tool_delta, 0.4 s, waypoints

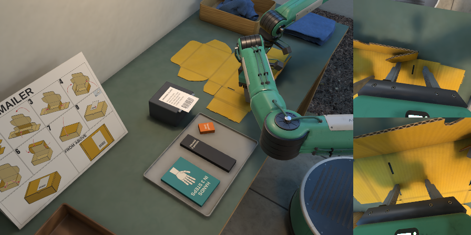R 328 822 1036, -11 99 7, -55 0 -83, 70. L 292 813 868, 22 98 0, -55 12 -82, 60. Base. Camera 838, 1 74 67, 100 -1 0

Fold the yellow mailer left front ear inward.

R502499516499500501500 L499495446500500500501 B500500500
